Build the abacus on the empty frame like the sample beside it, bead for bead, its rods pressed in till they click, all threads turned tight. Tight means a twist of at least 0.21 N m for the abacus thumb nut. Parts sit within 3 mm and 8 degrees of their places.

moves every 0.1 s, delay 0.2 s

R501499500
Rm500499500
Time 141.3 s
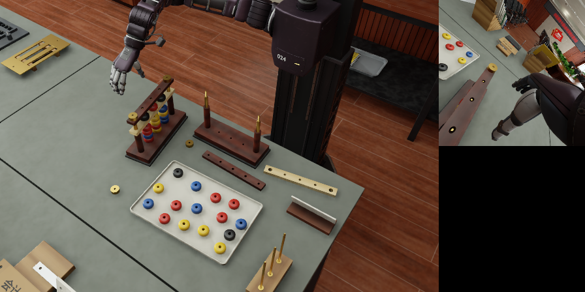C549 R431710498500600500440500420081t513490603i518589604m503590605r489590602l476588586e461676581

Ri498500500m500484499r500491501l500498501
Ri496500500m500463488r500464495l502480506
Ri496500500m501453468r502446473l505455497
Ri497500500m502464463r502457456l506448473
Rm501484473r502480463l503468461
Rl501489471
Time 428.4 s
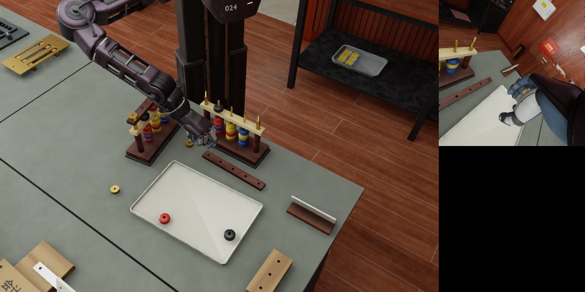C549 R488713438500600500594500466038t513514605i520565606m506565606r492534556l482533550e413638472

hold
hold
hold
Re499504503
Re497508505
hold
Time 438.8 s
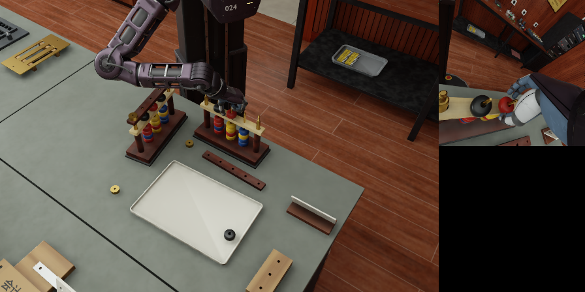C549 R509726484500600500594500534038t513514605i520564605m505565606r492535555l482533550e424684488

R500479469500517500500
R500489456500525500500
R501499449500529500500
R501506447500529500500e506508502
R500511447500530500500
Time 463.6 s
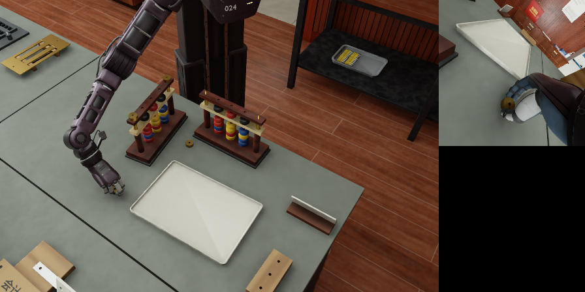C549 R418763434500600500578500438021t513522604i520556605m506557605r492534555l482533550e425691500

R515473498500497500500m500491497
R526473496500494500500t501515496i499491498r500500498l500500498
R539474494500492500500t501516495r500500498l500500498
R549473492500490500500i499492498r500500498
R552473491500489500500t501516495i499493498r500500498l500501498e495493491
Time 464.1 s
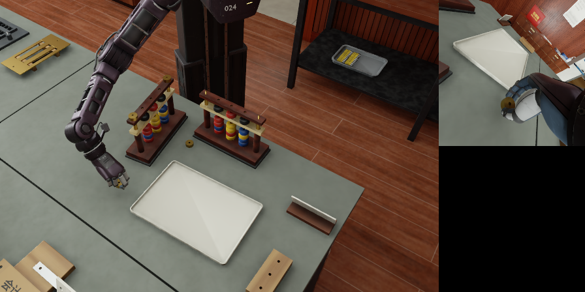C549 R425751433500600500581500442020t513523604i520554605m505556605r492533551l482533547e422690505

R553472490500489499500e496491485
R553472490500489499500t501514496m500493498r500501498l500501498e495488480
R552473491500489499500i499494498e499489476
R546476492500490500500t501513496l500501499
R536480493500492500500r500501499l500501499e504494480
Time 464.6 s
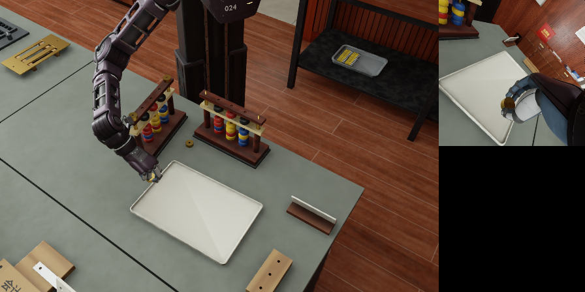C549 R455736427500600500592500461020t513523604i520555605m505556605r492534548l482534544e420685498

R521488496e502495487
Re500497495
Rr499501499
hold
hold
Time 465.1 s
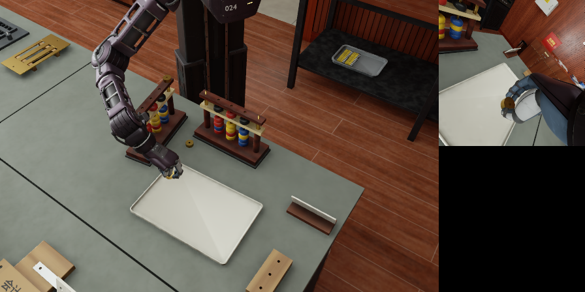C549 R464731425499600500595501468020t513523604i520555605m505556605r492535547l482535543e421683493

hold
R502498501
R501492501e500493499
R501484500e500484499
R501477500e500478499
R501472501e499476499
R501473501e498476499
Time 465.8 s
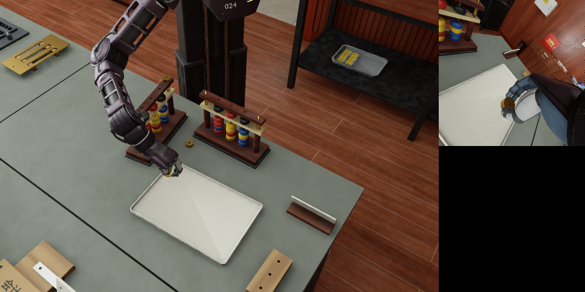C549 R464727425500600500595500468020t513523604i520555605m505556605r491536547l482535543e421680493

R501477501e499478499
R501480500e500480500
R501480500e501480500
R501479501e501479500
R501479501t501514496m500492497r500501500e500478500
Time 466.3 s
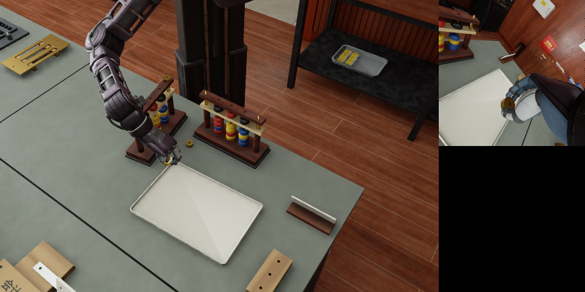C549 R464715425500600500595500468020t513523604i520555605m505556605r491536547l482535543e420669493

R501482501e501480500
R501489500e502486500
hold
hold
hold
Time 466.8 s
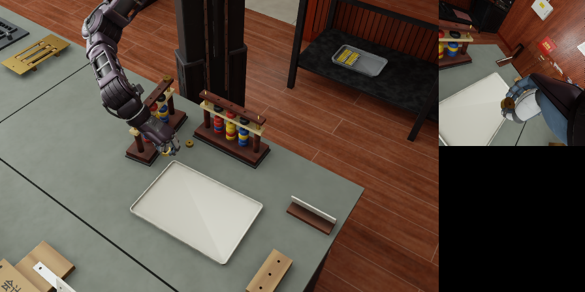C549 R464706425500600500595500467020t513523604i520555605m506556605r491536547l482535543e421658493

hold
hold
R501499501 B500501498
B501506492
B503512482
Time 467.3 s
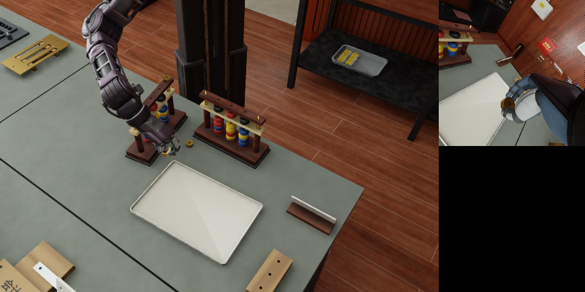C549 R464706425500600500595500467020t513523604i520555605m506556605r491536547l482535543e421658493

B505518473
B506523464
B507529456
B509534448
B511538441
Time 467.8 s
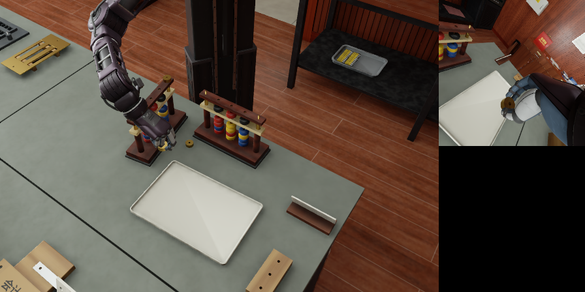C549 R461706431500600500591500459020t513523604i520555605m506556605r491536547l482535543e424658501

B512541435
B512545430
B514548425
B515550422
B516552420
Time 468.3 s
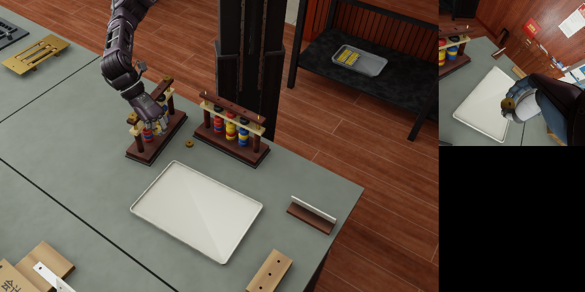C549 R456706447500600500579500438020t513523604i520555605m506556605r491536547l482535543e435658522

B515553418
B516553418
B516551419
B515550422
B514548424
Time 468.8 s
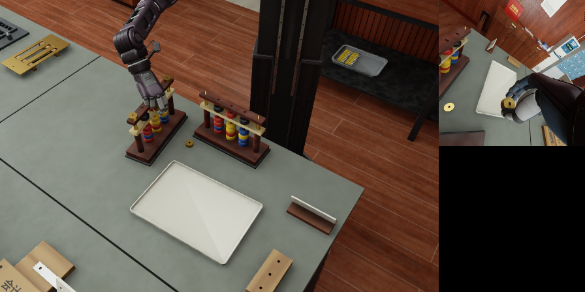C549 R456705470500600500554500416020t513523604i520555605m506556605r491536547l482535543e464658549

B513546429
B512543433
B510538441
B509534447
B508530454
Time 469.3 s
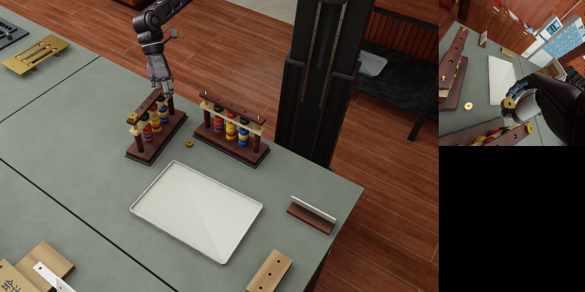C549 R461705485500600500532500405020t513523604i520555605m506556605r491536547l482535543e485658560

B507524462
B505518471
B503513481
B501507490
hold
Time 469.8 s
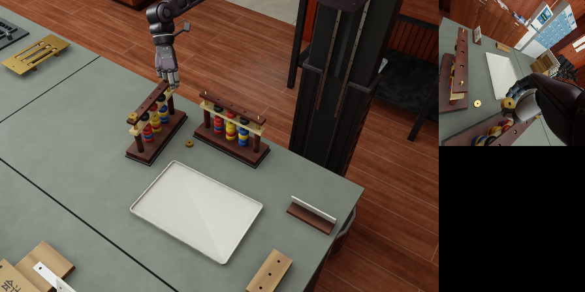C549 R465706494500600500517500402020t513523604i520555605m506556605r491536547l482535543e503658565

hold
hold
hold
hold
R517498493500494500500
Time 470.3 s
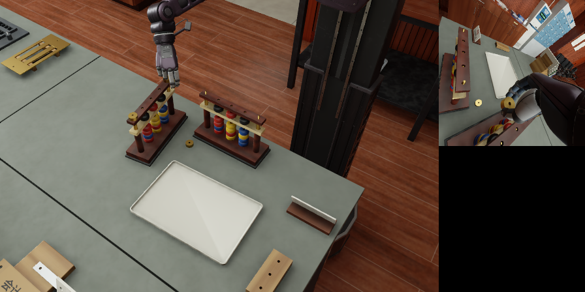C549 R465706495500600500517500401020t513523604i520555605m506556605r491536547l482535543e503658566

R532498487500487500500e498497502
R543498483500479500500t501513496m499491496e493492500
R548498482500474500500e488489496
R550498480500471500500e486491490
R550498480500470500500t501516495e486495484
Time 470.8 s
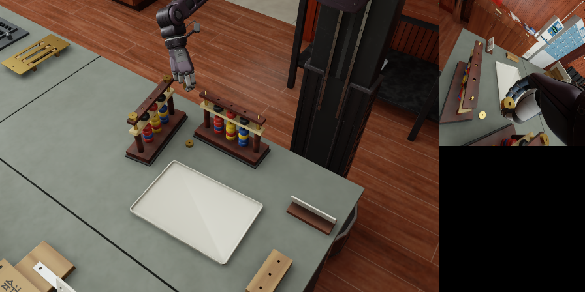C549 R481705489499600500543500410020t513523604i520554605m505556605r491536547l482535543e501656565

R550498480500470499500i499493498e486497478
R551499480500469499500e486497473
R551500480500470499500m500491496e486498468
R550501481500470500500e488500463
R550502480500470500500e491501458
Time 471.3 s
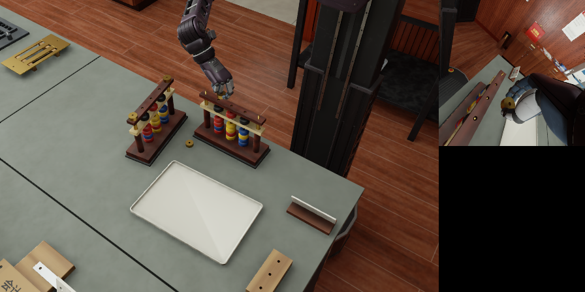C549 R507705478500600500583501445019t513523604i520554605m505556604r491536547l482535543e494654553

R549503481500471499500e494501455
R541507484500478499500e496500461
R531509488500485500500e498500470
R518506494500493500500e499500483
R507502498
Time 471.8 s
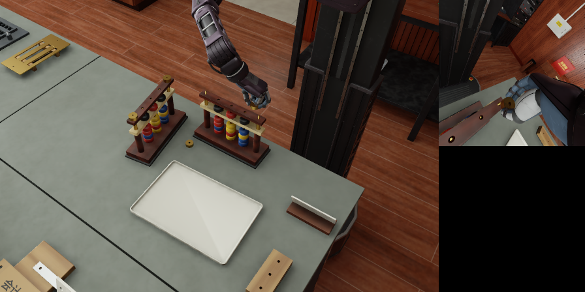C549 R528707470500600500599500484019t513523604i520554605m505556604r491536547l482535543e491655536

hold
hold
hold
R500511502e499499501
R499521504e499498501
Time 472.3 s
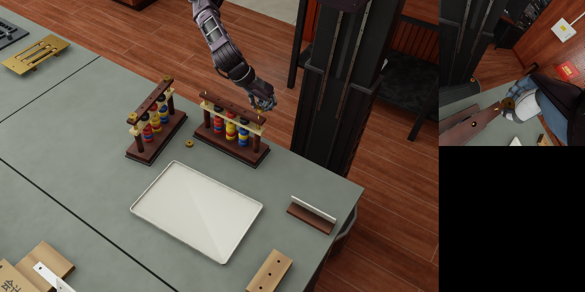C549 R530708469500600500599500488019t513523604i520554605m505556604r491536547l482535543e491655531

R499517504
hold
hold
hold
R501500499
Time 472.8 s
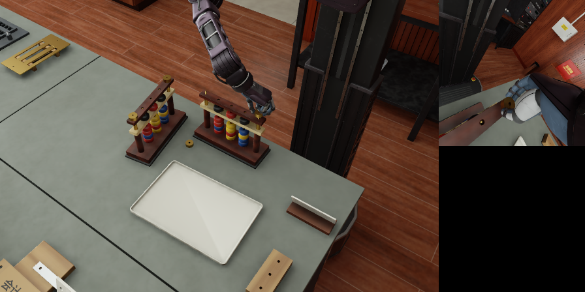C549 R530714470500600500599500487019t513523604i520554605m505556604r491536547l482535543e491655531

R501502499
R501503500
R501503500
R501503500
R501504500
hold
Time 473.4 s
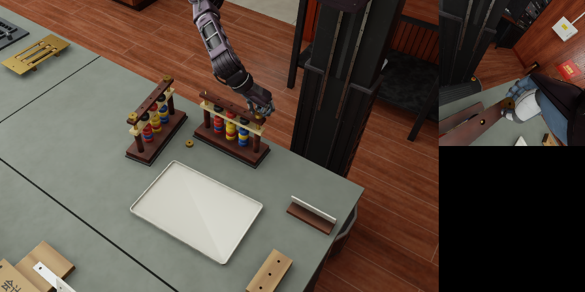C549 R530716470500600500599500487019t513523604i520554605m505556604r491536547l482535543e491655531

hold
R501500500
hold
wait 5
R501501500500518500500t499514496i499494498m500493497
R501502499500537500500t499512497i499495499m500494498
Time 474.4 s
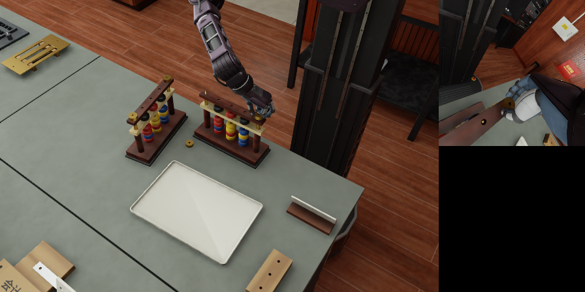C549 R530717470500600500599500487019t513523604i520554605m505556604r491536547l482535543e491656531

R501501500499548501500t499510497i499496499
R501501500499552501500t500510498
R501501499500553500500t501509498m500494498
R500501499500551500500
R500501499499551500500t502509498i499496499e538529530
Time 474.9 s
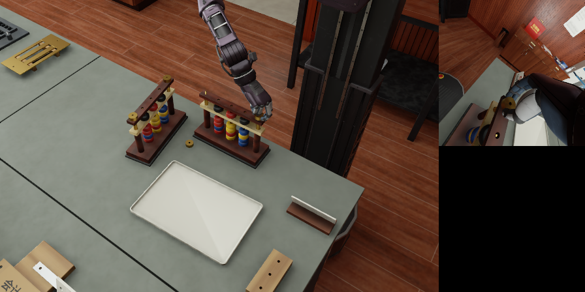C549 R530717470500600501559501420020t511523604i520555605m506557605r491536547l482535543e495657548

R501501499499553501500
R501501500500557501500
R500501499500559501500
R500500499500558501500
R500500500500549501500t501507499i499497500m499495499e587529489
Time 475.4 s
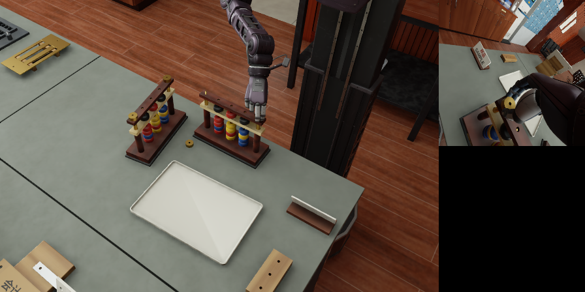C549 R530717470500600500478500403020t512523604i520555605m506557604r491536547l482535543e514671557

R500501501500512501500t500502500i500499500m500498500e550512500
R500501501501472501500t500499500i500501500m500501500
R500501501500449501500t500497500i500503500m501503500
R499501501500442500500
R499501500501442499500t499498500
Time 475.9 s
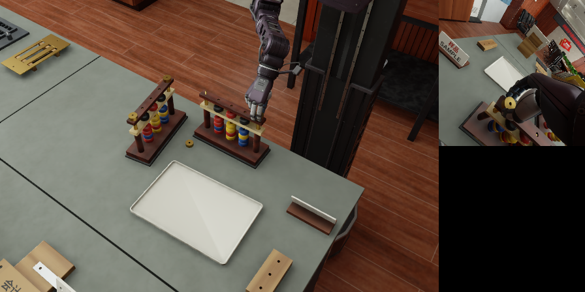C549 R531717470499600500457500410023t513522605i520556605m506558605r491536547l482535543e538681557

R500500499501445499500
R501499499500448499500i500499499m500499499
R500499500500450499500t500499500i500501500m499499500r500499502l500499502e462474472
R499499500500448499500m499500500r500498503l500499503
R500499499500446499500t501499500r500497503l500499502
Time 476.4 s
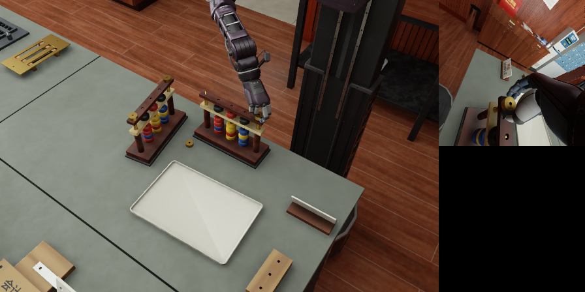C549 R530718470499600500552501414027t512519605i520558605m507560605r491536547l482535543e502664553

R501499498500443499500r500498503l500500501
R502499498500440499500t501504500i500496500m500496500r500500506l501499505e491492447
R502499498500440499500t501506499i500497499m499498500e488481440
R501499499501448500500t500504500i500497500m500496501e491478445
R500499499501488500500t500506499i500497500m500499500r500500501
